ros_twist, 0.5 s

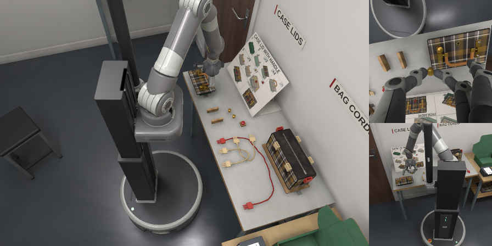R 321 383 953, 0 0 -100, -6 100 0, 13, tips 0 -19 176, 30 95 176, 0 17 177, -30 97 176. Base. Camera 189 -691 2164, -1 54 -84, 100 1 -1

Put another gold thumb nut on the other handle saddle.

twist: {linear: {x: -0.133, y: 0.201, z: 0.014}, angular: {x: 0.00, y: 0.00, z: 1.32}}
gripper: {position: 0.000}
thumb: {thumb_x: 0.000, thumb_y: 0.000, thumb_z: 0.000}
index: {index_x: 0.000, index_y: 0.000, index_z: 0.000}
middle: {middle_x: 0.000, middle_y: 0.000, middle_z: 0.000}
ring: {ring_x: 0.000, ring_y: 0.000, ring_z: 0.000}
cmd_vel: {linear: {x: 0.000, y: 0.000}, angular: {z: 0.000}}
